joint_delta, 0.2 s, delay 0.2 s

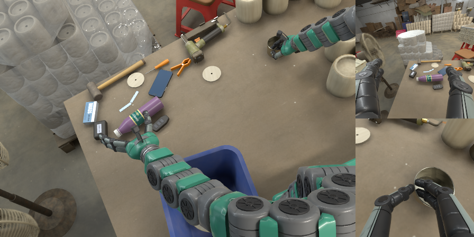R joints -28 14 32 26 34 -4 -17, 738 -61 53, 57 30 -76, 57 -81 11, 0, tips 0 -8 144, 12 8 146, -12 7 146. L joints 68 -1 21 35 89 7 -70, 444 612 455, 91 30 -29, 25 -95 -20, 126, tips 0 75 145, 12 -74 147, -12 -74 147. Camera -109 469 1332, 50 -1 -87, -36 -91 -20

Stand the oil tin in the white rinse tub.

R562486420511579509540501t500520489i500484492m500484492
